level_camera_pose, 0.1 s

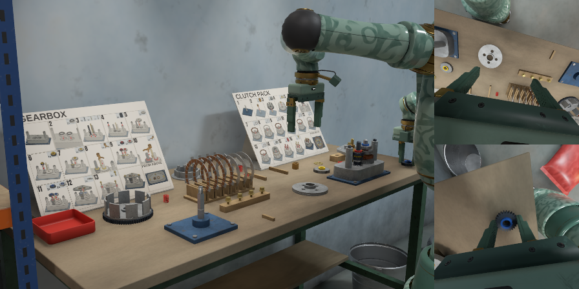R 700 444 1709, 1 100 -1, 64 -1 -77, 42. L 251 248 1361, -1 100 0, -74 0 -67, 110. Base. Camera 466, 0 22 98, 100 0 0
R675611677501600499564499423042 L563562590499600500426500433110 B500500500

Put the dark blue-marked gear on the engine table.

R675612677500600499564499423032
